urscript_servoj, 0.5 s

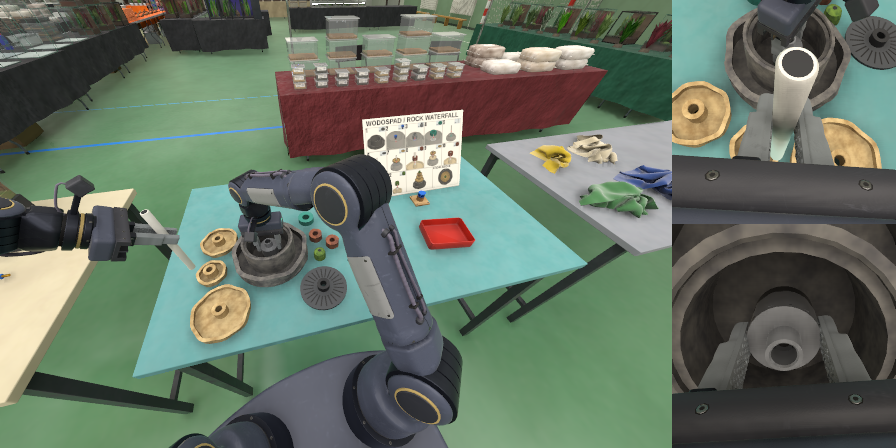R joints -34 49 -11 74 -10 66 45, 517 9 53, 0 0 -100, 24 97 0, 50. L joints 10 13 -1 89 32 74 84, 477 195 225, 19 -74 -64, -97 -25 0, 15. Torso joints 393. Base. Head -21 47. Camera 47 -28 606, 63 -25 -73, -37 -93 0
servoj([-0.6020, 0.8574, -0.1959, 1.2982, -0.1780, 1.1596, 0.7832]) # right
rq_move(140) # right
servoj([0.1689, 0.2186, -0.0252, 1.5587, 0.5580, 1.2969, 1.4578]) # left
rq_move(221) # left
set_torso([0.393])
set_base([0.000, 0.000, 0.0000])
set_head([-0.3747, 0.8199])

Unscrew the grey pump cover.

servoj([-0.4558, 0.8514, 0.0559, 1.2930, -0.3754, 1.1983, -0.2065]) # right
rq_move(162) # right
rq_move(252) # left
